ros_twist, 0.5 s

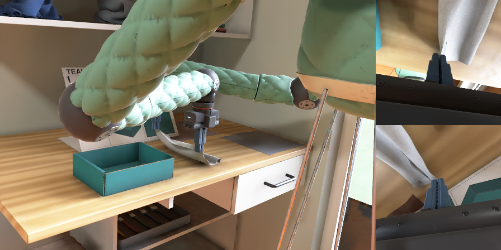R 814 -229 882, 0 0 -100, 56 83 0, 1. L 595 -210 862, -1 0 -100, -9 -100 0, 2. Base. Camera -83 670 1221, 62 -74 -25, -75 -65 7

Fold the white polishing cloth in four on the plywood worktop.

right_twist: {linear: {x: -0.013, y: -0.043, z: 0.083}, angular: {x: 0.00, y: 0.00, z: 0.57}}
right_gripper: {position: 0.000}
left_twist: {linear: {x: -0.012, y: -0.036, z: 0.067}, angular: {x: 0.00, y: 0.00, z: -0.03}}
left_gripper: {position: 0.000}
cmd_vel: {linear: {x: 0.000, y: 0.000}, angular: {z: 0.000}}
